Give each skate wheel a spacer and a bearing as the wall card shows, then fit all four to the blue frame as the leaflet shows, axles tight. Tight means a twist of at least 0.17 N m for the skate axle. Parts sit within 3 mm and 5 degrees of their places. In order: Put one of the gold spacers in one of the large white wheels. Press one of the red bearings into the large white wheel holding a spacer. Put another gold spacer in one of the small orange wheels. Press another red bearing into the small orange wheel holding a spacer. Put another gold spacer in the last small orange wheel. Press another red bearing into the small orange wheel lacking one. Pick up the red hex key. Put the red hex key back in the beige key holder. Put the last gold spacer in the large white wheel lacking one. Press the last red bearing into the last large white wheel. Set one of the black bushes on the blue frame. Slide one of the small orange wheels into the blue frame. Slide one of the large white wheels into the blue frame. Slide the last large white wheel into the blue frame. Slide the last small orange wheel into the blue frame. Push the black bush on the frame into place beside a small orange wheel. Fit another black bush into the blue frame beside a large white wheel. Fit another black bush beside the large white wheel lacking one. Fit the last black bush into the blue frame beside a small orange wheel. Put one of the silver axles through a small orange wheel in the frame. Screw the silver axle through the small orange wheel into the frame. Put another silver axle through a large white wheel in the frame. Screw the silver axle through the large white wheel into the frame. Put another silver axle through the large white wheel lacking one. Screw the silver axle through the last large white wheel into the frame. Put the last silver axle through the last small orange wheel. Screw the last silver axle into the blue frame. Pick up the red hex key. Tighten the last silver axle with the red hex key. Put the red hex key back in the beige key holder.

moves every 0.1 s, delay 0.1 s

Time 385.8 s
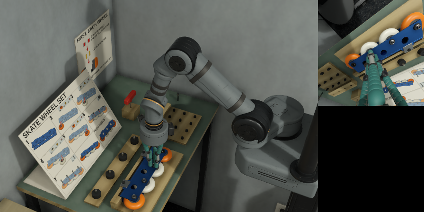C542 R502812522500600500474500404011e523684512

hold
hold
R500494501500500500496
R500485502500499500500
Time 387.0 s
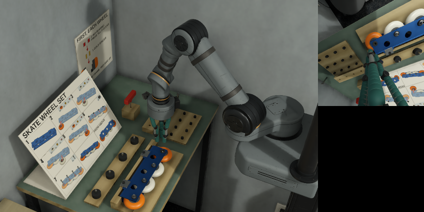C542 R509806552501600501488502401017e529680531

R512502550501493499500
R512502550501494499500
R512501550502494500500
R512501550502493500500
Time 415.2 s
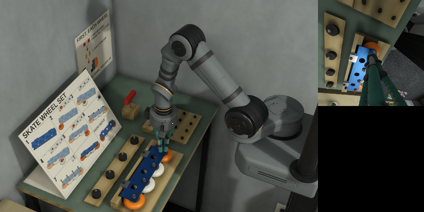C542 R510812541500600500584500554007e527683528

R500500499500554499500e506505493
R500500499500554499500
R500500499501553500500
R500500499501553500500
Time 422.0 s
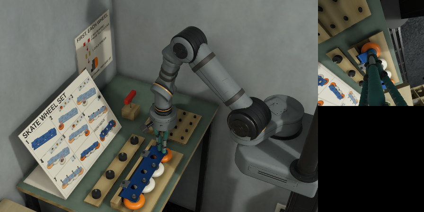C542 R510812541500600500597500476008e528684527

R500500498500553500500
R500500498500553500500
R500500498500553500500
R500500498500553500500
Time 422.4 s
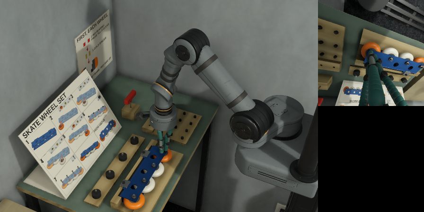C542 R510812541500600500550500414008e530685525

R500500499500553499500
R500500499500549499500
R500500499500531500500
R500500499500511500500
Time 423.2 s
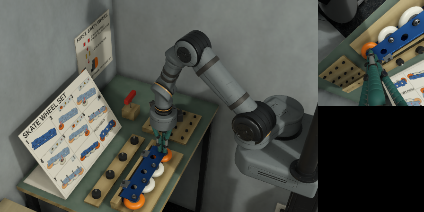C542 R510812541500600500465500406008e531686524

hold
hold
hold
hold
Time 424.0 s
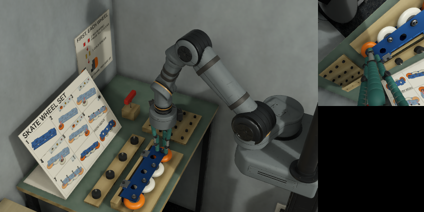C542 R510809541500600500466500406029e532684524

R483482532500494500500
R477486541499493500500
R476490544499492500500
R476491544500492500500
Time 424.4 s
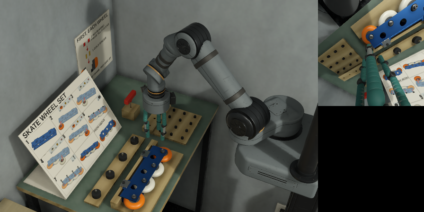C542 R502802555500600499475500403052e531682529

R476491544500492501500
R476491545500493501500
R476492545500493501500
R476491545500493501500
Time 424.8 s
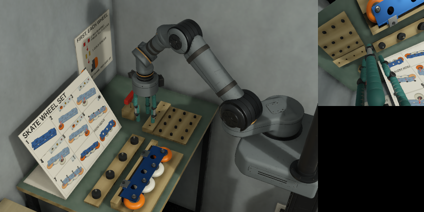C542 R492798574501600499486499401052e526686542

R476491545501493501500
R476491544501493501500
R476492543500493501500
R478493540500492501500
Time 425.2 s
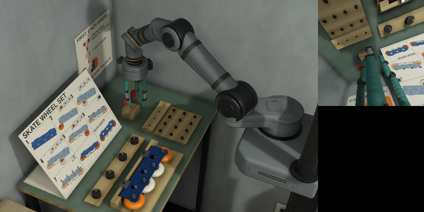C542 R482793593501600500497500400052e521693556

R481495535500493501500
R486500524501494501500
R492505514501496502500
R496504505500498502500
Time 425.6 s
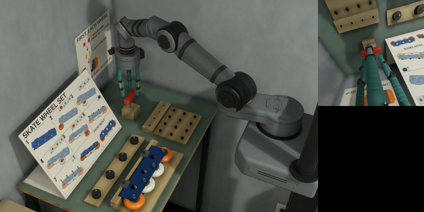C542 R475793606501600499507499400052e517704568

R498501502500499501500
hold
hold
R500506499
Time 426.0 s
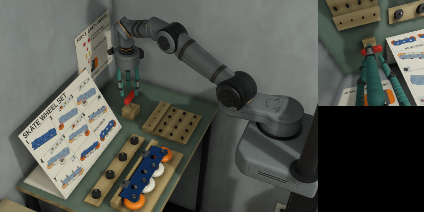C542 R474793607500600499509499400052e517705570

R499512498
R499515498
R499513498
R500511499
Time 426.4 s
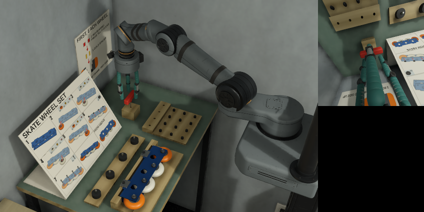C542 R474798606500600499508499400052e516707570

R500507499
R500505500
R500503500
hold
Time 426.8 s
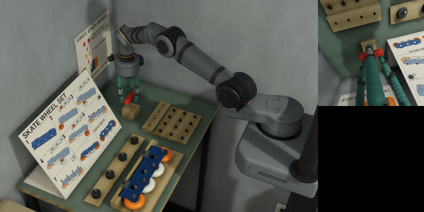C542 R474801606500600499509499400052e516709570

hold
R500500500500500500460
R500500500500500500460
R500500500500500500460
R500500500500500500460
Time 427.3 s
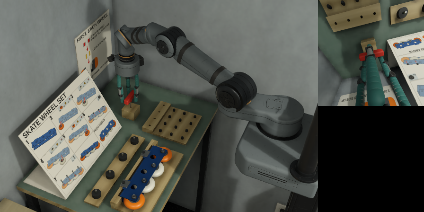C542 R474801606500600499508499400047e516709570

R500500500500500500460
hold
hold
hold
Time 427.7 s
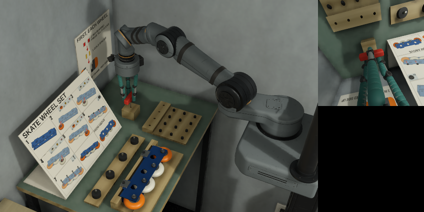C542 R474801606500600500508499400031e516709570

R500498500
R500490500
R500479500
R500466500500499500500
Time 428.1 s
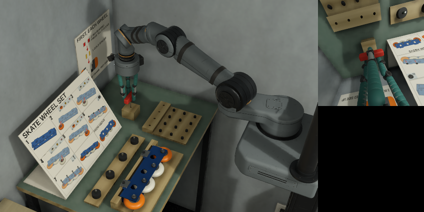C542 R474800606500600500508500400030e516708570

R501459498500497500500
R502466487500491500500
R503478474500485499500
R502489465500482499500
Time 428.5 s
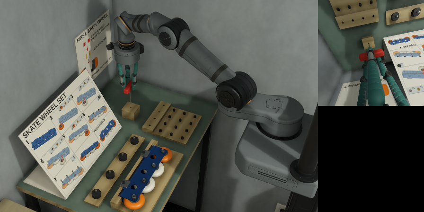C542 R474785604499600500515500401030e518698567

R503496463500481499500
R504499464500481499500
R504500464499481499500
R503501463499482500500e501488473
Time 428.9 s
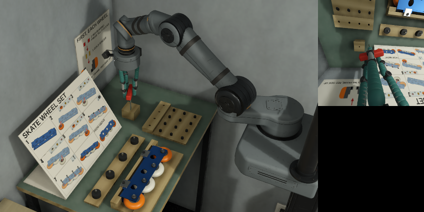C542 R475782589500600501542501409030e519688555

R503501463499482500500
R504500462500481499500
R504500463500481499500
R503500464500482500500
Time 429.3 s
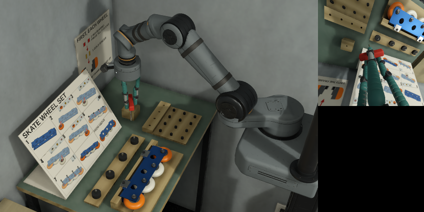C542 R477782573500600500565500424030e520682543

R503501464500482500500
R503501463499481499500
R503500463499482499500
R503500463500482500500
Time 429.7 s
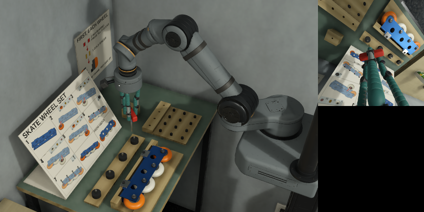C542 R478783557500600500584500446030e522678533

R504501464500481500500
R504500464499481499500
R503500463499482499500
R503501464500482500500
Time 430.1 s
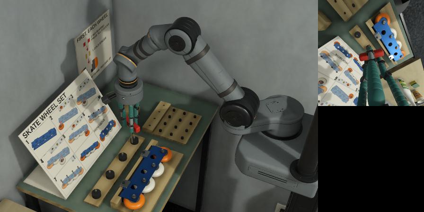C542 R480783541500600500596500471030e523674523

R503501463500482500500
R503500463499482500500
R504501464499481499500
R504501464499481500500
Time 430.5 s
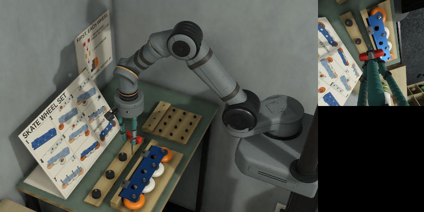C542 R481783525500600500600500498030e524672513

R503500464500482500500
R503500463500482500500
R503501463500482500500
R504501465499482500500
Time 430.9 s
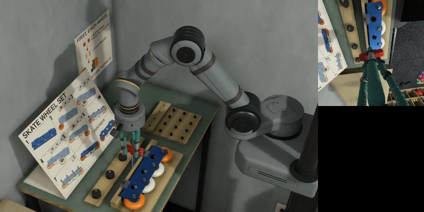C542 R482784509500600500596500527030e526670503

R503500467499481500500
R503501471499481500500
R503503475500482500500
R502507484500486500500
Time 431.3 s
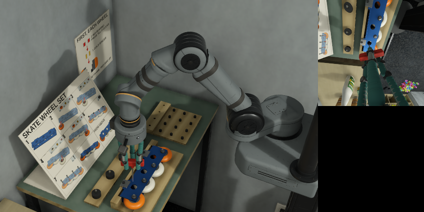C542 R484784495500600500585500553030e527670495

R500509492500487500500
R500506497499474500500
R500502500499459500500
R500500501499452500500
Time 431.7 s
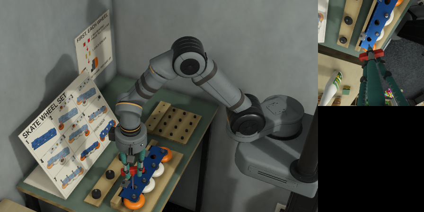C542 R484787490500600500567500575030e525671492

R500500500500451500500
R500500500500450500500
R500499500500450500500
R500499500499450499500
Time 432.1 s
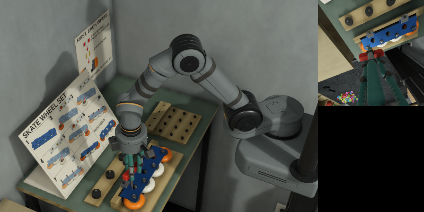C542 R484787490500600500499500600030e525670494

R500500500499451499500
R500500500499450500500
R500500501500453500500
R500500501500471500500
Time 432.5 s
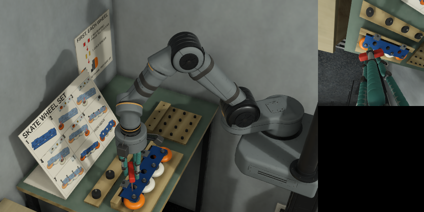C542 R484787490500600500431500572030e524670496

R500500500500490500500
hold
hold
R503500492501500501500
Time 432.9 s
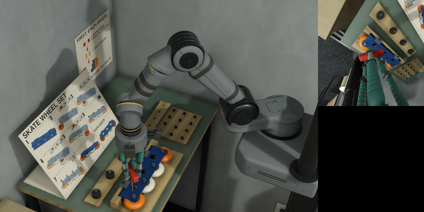C542 R484787490500600500415500552030e524670497

R506500485502500502500
R505501487
R503502495
R500503501500501500500
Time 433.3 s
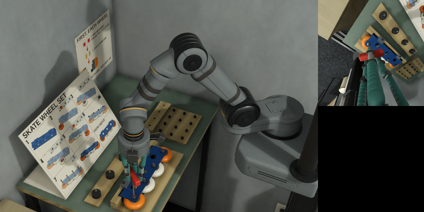C542 R486787486498600502415497552030e525669493

R499503502500502500500
R500502500500503500500
R500501499500504500500
R500501499500505500500
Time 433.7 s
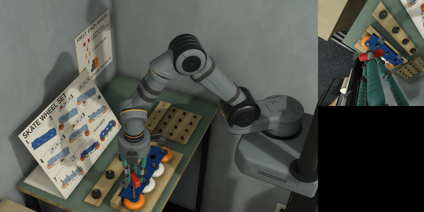C542 R486789486498600502416497554030e525670493

R500502499499507500500
R500502499499508500500
R500502499500509500500
R500502499500509500500
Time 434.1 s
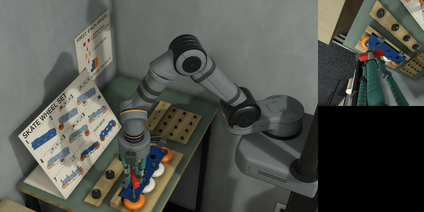C542 R486789486498600502422497562030e525670493

R500502499500509500500
R500501499499510500500
R500500499499511500500
R500500499500513500500
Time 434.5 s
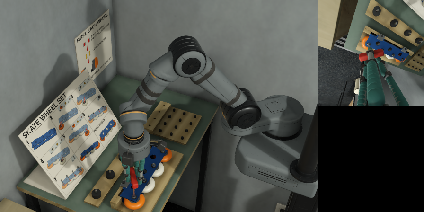C542 R486789485499600503432497573030e524671492

R500500498500514500500
R500500499500515500500
R500500499499516500500
R500500499499511500500
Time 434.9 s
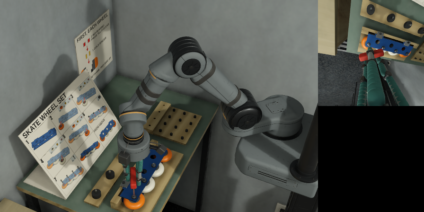C542 R486789485499600503447497584030e524671491

hold
hold
R500500499500497500500
R500499500500492500500
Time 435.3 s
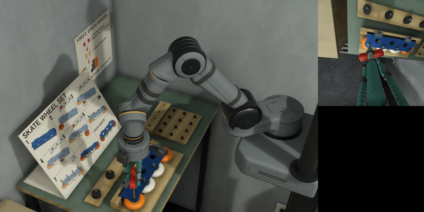C542 R486789485499600503453497588030e524671491

R500499500500492500500
R500498500e503500498
R500496500
R501494500
